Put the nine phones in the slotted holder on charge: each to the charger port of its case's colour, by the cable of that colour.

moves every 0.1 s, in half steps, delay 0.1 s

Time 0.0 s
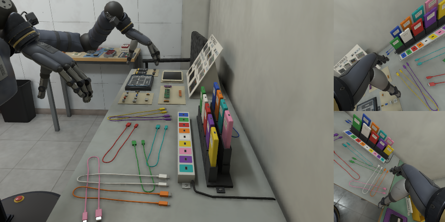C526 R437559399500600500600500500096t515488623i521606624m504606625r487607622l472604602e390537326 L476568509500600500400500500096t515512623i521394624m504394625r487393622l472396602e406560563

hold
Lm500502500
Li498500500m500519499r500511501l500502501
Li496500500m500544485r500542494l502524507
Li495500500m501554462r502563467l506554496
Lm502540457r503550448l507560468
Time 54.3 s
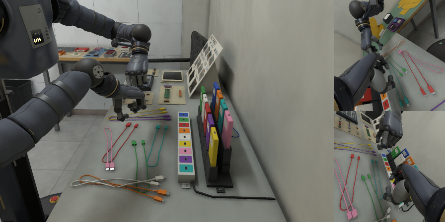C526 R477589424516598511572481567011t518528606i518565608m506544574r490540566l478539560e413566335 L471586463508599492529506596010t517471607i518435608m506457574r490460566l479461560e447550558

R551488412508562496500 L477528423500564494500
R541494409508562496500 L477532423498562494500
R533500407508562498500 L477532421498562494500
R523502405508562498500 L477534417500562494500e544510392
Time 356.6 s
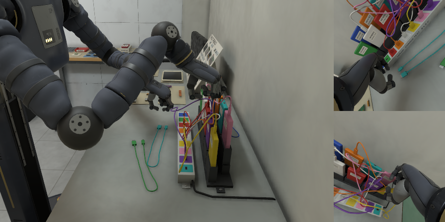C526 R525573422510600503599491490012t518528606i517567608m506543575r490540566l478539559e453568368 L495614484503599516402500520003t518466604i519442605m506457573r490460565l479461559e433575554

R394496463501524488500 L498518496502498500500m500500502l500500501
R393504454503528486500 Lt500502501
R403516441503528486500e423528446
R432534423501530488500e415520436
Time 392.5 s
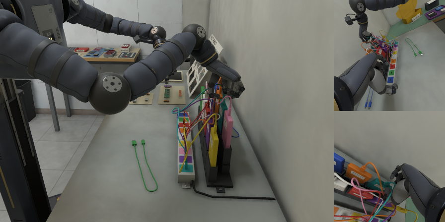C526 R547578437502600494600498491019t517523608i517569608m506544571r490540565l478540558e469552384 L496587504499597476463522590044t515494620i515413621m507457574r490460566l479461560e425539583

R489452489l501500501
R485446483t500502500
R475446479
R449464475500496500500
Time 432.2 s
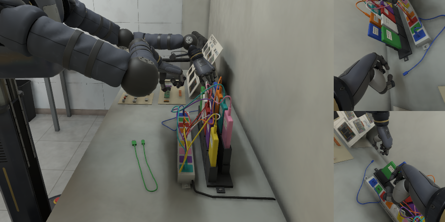C526 R506588487523597499588480543012t518528606i517566608m506543574r490540566l479539559e485544395 L549606526531595509471500596007t517468606i518437608m506457575r490460566l478461559e454555555

R454462473478452478500e514450463 L516550502
R451470467478452478500 L508534501
R447480463478454480500 L502520500
R448492459480460482500 L500510500
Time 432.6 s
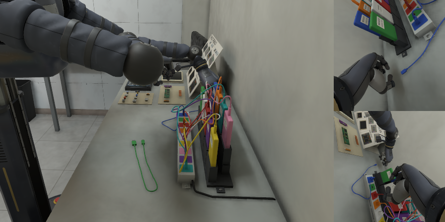C526 R497580481540591495563477574012t518528606i517566608m506543574r490540566l479539559e488535387 L553616526533594510471500596007t517468606i518437608m506457575r490460566l478461559e456557550

R454498459485466485500
R463504466489476489500
R474504475493486493500
R487504489496494498500
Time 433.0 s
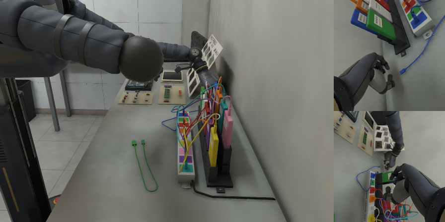C526 R488580473551586496542479588012t518528606i517566608m506543574r490540566l479539559e487532380 L553616526533594510471500596007t517468606i518437608m506457575r490460566l478461559e456557549

hold
hold
hold
L500514500
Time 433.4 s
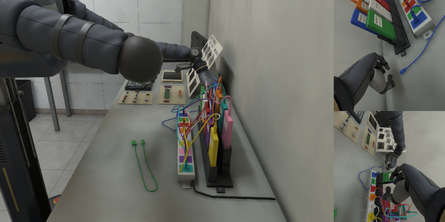C526 R488580472551586496541480589012t518528606i517566608m506543574r490540566l479539559e487532379 L553616526533594510471500596007t517468606i518437608m506457575r490460566l478461559e456557550

L498530498
L498546498
L498550498500502500500
L498546498
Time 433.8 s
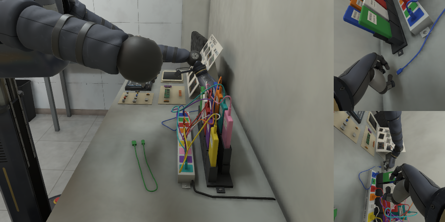C526 R488580472551586496541480589012t518528606i517566608m506543574r490540566l479539559e487532379 L552624526533594510471500596007t517468606i518437608m506457575r490460566l478461559e457559545

L500536500500500500500
L500524500
L500514500
hold
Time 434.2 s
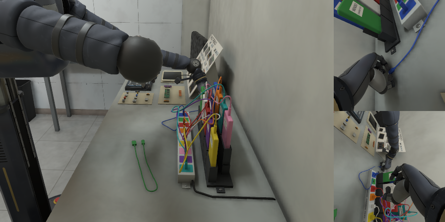C526 R488580472551586496541480589012t518528606i517566608m506543574r490540566l479539559e487532379 L552630525533594509472500596007t517468606i518437608m506457575r490460566l478461559e459559541

hold
R500500500
Li499500500
Rt500499500i500501499 Lt500496500i500504500
Lt500495500
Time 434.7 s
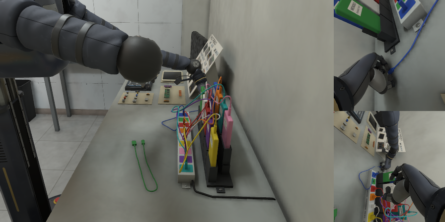C526 R487580472551586496541480589012t518528606i517566608m506543574r490540566l479539559e487532379 L552631526533594509472500596006t517468606i518438607m506457575r490460566l478461559e459559541

Li500504501
Li500504501
Lt501497497i501505497m500500498r500500499l500500499
Lt502490493i503511493m500500497r500500497l501500497
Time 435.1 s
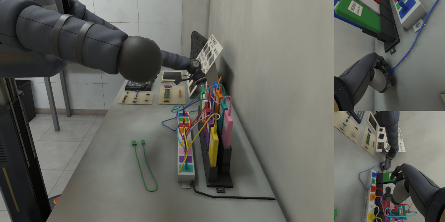C526 R487580472551586496541480589013t517527606i517567607m506543574r490540566l479539559e487532379 L552630525533594509472500596001t517465607i518441608m506457574r490460566l478461559e459559541

Lt502484490i503515490m500500497
R500498502e504492502 L498496500t502486492i502513492m500500497r500500497l501499497
R498494504 L494488499t502485491i501514491m500500497r500500497
R495492508 L494478499t501487492i501513492m500500497l500500498
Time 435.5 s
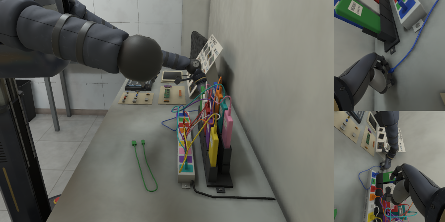C526 R487579473551586496541480589013t517527606i517567607m506543574r490540566l479539559e487531380 L552630526533594510472500596000t518465606i518442607m506457570r490460562l479460555e458560543

R495490510 L490468501t501491494i502509495m500500497r500500497l500500498
R497488512 L482458500t500495497i499506497m500500497l500500498
R497488512 L472446501m500500497r500499497l500499498e464494557
R495488514 L451438503m500500497l500499498e449492573
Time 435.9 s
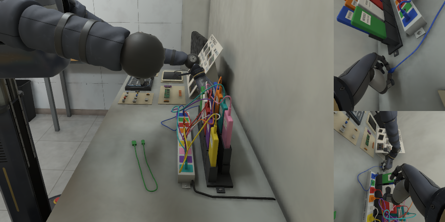C526 R487577475551586496541480589013t517527606i517567607m506543574r490540566l479539559e488530383 L549621526533594510472500596001t518465606i519442607m506457566r490460558l479460553e452560552

R497490514 L427438503498500502500t501491496i502508496e432492580
R498492516 L405442503491498505500t501489495i502510495m500499498r499499499l500499499e420492579
R500494516 L393448504481496512500t501487494i502512494l500499499e416488574
R502498516 L395454508468492523500t501486492i502514492m500499499
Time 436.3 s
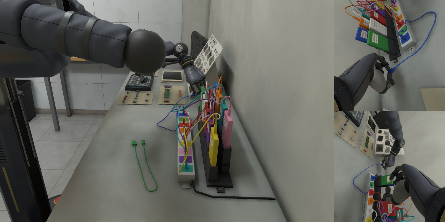C526 R486575478551586496541480589013t517527606i517567607m506543574r490540566l479539559e489530386 L530609526529596505470504595001t518465606i519442608m506456563r490458557l478458551e436558568

R504500517 L403458509457490530500t502484491i503515491m500499499r500499499
R504502517 L413462502451488533500t502482489i504516489
R505504515 L420468492448488535500r500499499
R507506515 L432474475448486537500t502481489i504517489
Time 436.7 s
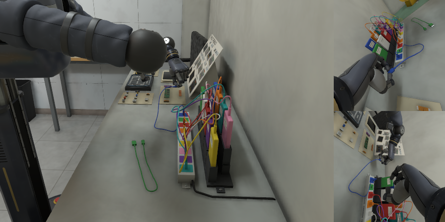C526 R487576482551586495541480589013t517527606i517567607m506543574r490540566l479539559e489530390 L510601526508596474459527587002t518465606i518442608m506455563r490458556l478458551e422556576

R507506515 L442480456448486537500
R507508513 L458488440448486535500
R507508513500498502500 L471494429448488535500
R509508513 L478498417448488535500t502483490i504516490e491542471
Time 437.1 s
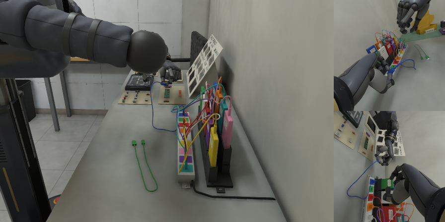C526 R489577485551586496541481589013t517527606i517567607m506543574r490540566l479539559e489531392 L499597513488579440441543569001t518465607i518442608m506455562r490457556l478458551e417562575

R509508511 L480500414451488533500t501488493i502512493r500499499e489544467
R507508511 L480502418459488528500t501491495i502509495m500500499e485542466
R505506509 L481502424468490523500
R503504506 L486500440478494516500
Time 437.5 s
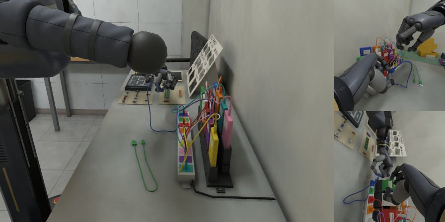C526 R490579487550586496540481589013t517527606i517567607m506543574r490540566l479539559e489532393 L495596494480554418427547549001t518465607i518442608m506455562r490457555l478458551e414571568

R502502504 L490500459485496509500m500500501
L496500480494498503500
hold
R500500500
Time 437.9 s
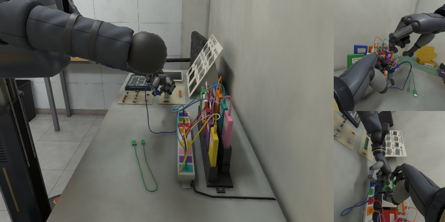C526 R491579488550586496541481589013t517527606i517567607m506543574r490540566l479539559e489532394 L493596489479548415424547545001t518465607i519442608m506455563r490457555l478458551e413573565

L498500500
hold
R500502500t500504500i500496500
R504516498504492496500t500505500e500500484
R506530499507484495500i501495500e495512473
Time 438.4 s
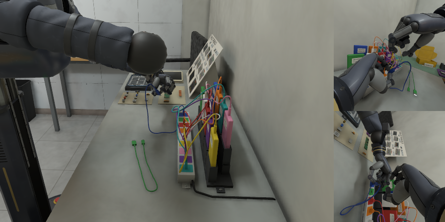C526 R491580488551586496540480590010t518529606i517565608m506543574r490540566l479539559e489532393 L493596489479548415424547545001t518465607i519442608m506455563r490457555l478458551e413573565

R506542501507480493500e491524469
R504548504507482495500t500501500i500498500e490528477
R499542506504488496500t500499499i500498499e491526491
R497530508t501505497i501493497m500500498r500500498l500500499e494520499
